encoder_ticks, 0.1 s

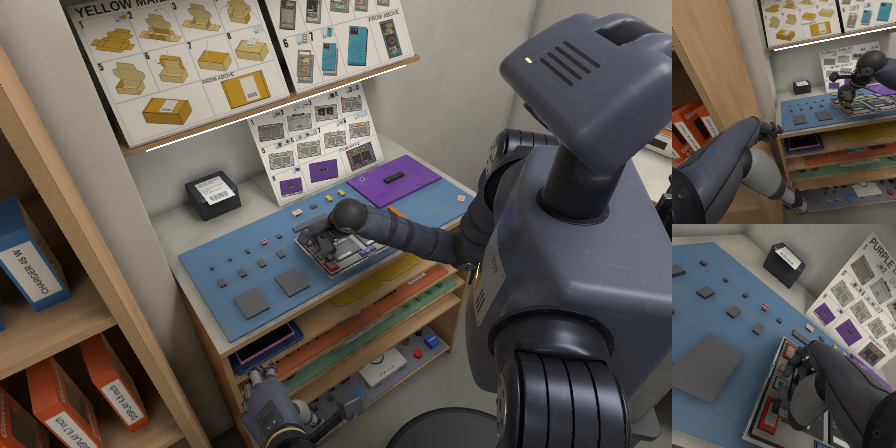R joints 5 17 -11 121 -13 -102 53, 462 -286 26, 0 0 -100, 72 -70 0, 5, tips 18 32 106, 18 62 108, 7 43 72, -10 40 63, -21 40 56. L joints -4 33 5 134 71 -71 5, 391 145 145, -4 -56 -83, -84 46 -27, 96, tips 15 12 123, 21 -106 124, 4 -106 125, -13 -107 122, -28 -104 102. Torso joints 687. Camera 219 468 817, 20 -73 -66, -97 -23 -4
2110,2245,1918,3429,1901,887,2647,5,18,32,106,18,62,108,7,43,72,-10,40,63,-21,40,56,2000,2419,2100,3573,2857,1237,2110,96,15,12,123,21,-106,124,4,-106,125,-13,-107,122,-28,-104,102,687

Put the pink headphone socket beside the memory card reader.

2155,2241,1923,3392,1912,883,2631,6,18,31,106,18,62,108,7,44,73,-10,40,64,-22,40,58,2001,2419,2099,3571,2856,1237,2110,96,15,12,123,21,-106,124,4,-106,125,-13,-107,122,-28,-104,102,687
